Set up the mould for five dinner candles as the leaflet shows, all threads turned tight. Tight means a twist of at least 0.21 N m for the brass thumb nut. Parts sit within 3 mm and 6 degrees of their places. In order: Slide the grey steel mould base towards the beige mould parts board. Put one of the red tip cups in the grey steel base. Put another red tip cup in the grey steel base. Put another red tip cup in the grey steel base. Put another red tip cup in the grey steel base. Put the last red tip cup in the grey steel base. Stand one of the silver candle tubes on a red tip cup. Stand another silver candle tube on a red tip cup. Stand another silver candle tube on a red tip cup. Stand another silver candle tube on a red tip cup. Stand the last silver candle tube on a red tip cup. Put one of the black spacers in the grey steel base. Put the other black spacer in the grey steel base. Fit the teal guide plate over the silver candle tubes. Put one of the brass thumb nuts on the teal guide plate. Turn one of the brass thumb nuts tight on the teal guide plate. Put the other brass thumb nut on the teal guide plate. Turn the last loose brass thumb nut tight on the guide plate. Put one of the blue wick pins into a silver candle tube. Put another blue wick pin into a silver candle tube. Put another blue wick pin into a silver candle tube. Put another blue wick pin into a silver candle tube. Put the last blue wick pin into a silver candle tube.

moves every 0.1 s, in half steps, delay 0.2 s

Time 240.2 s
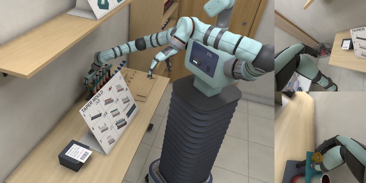C537 R431734567500600500420500440022t513522604i520556605m506557605e514677613 L526628450501600500586500550081t513510603i518411604m503410605e608591420

R502494496500528500500t504532485e504508500
R502496496502570499500t504532486i497483494m499484493e512524493
R502496496502596499500t504528489i497486496m499486495
R502494496501608502500t503524491i497488496m500489496
R501494497501614502500t503519494i498490497m501491497
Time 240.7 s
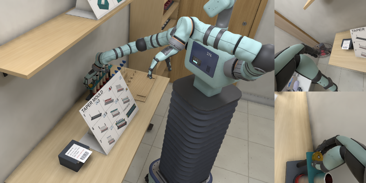C537 R431734567501600500404501471020t512523604i521555605m505556604e516681611 L526628451501600500586500550081t513510603i518411604m503410605e608591420

R502496499501614502500t502514496i498493498m500493498
R502496499501614502500t502511497i499494498m500494498
R502496499501614502500t502509498i499496499m500496499
R503494498503590501500t501506499i500498499m500498499
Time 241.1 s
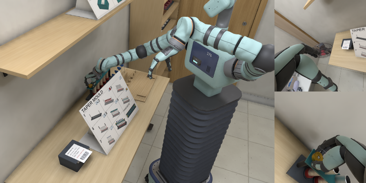C537 R431734567501600499415501553021t512522604i520555605m505556605e513688593 L526628450501600500586500550081t513510603i518411604m503410605e608591420

R505494497503546501500t500501500i500500501m500499500
R503496498503492501500t500499500i500501500m500501500
R503496501500436500500i500501500
R503496501500400500500t501498500i500502500m500501500e524508609
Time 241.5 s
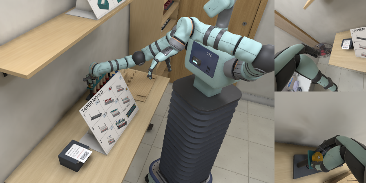C537 R431734567500600500451500587024t512521604i520557606m505558605e511687582 L525628450501600500586499550081t513510603i518411604m503410605e608591420

R505496501500390500500t500498500i500503500m500502500
R505498501500388500500t500497500m500503500
R503496498498386501500
R503496498497388499500t500498500
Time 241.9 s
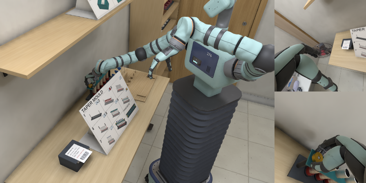C537 R431734567500600501405500532028t513519604i520559605m505560605e515686604 L526628451500600500586500550081t513510603i518411604m503410605e608591420

R503496501499392498500i500501500m500499500
R499494503498410501500t500506500i500495500m500495500
R498492501497452502500t500506500
Rm500495500
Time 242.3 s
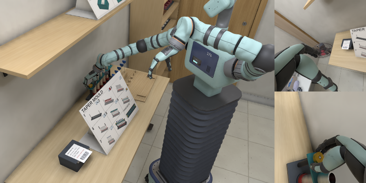C537 R432735567501600502413501451031t512517604i520560605m505561605e515679613 L526628451501600500586499550081t513510603i518411604m503410605e608591420

Rt501507498i499498499m500497499
R504496500500518500500t502520493i498492497m500492496
R504496500500560500500t503530488i498487495m500487494
R503496498500592500500
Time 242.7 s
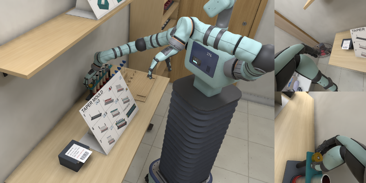C537 R431734567500600500418500442023t513521604i520556605m505557605e515678613 L526628450501600500586500550081t513510603i518411604m503410605e608591420

R501496497500606500500t503528488i498486495m499485494
R501494497501612502500t504527489m499486494
R502494499501614502500t504524491i498488497m499487495
R500496500501612502500t503521493i498489497m500489496
